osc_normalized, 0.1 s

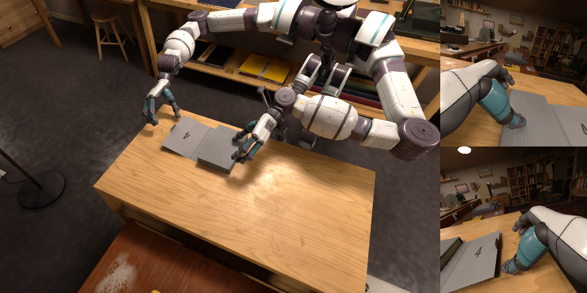R 837 -355 899, 33 67 -67, 94 -22 24, 90, tips 22 3 153, 30 113 155, 6 113 154. L 807 -8 926, 55 -50 -66, -79 -57 -23, 90, tips 22 -2 153, 30 -113 155, 6 -113 154. Base. Camera 1317 306 1685, -49 -38 -78, -60 80 -1

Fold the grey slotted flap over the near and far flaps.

[0.023, 0.043, -0.018, 0.000, 0.000, 0.000, -0.51, 0.000, 0.000, 0.000, 0.000, 0.000, 0.000, 0.000, 0.000, 0.000, 0.000, 0.000, 0.000, 0.000, 0.000, 0.000, -0.51, -0.001, -0.007, -0.005, 0.000, 0.000, 0.000, 0.000, 0.000, 0.000, 0.000, 0.000, 0.000]
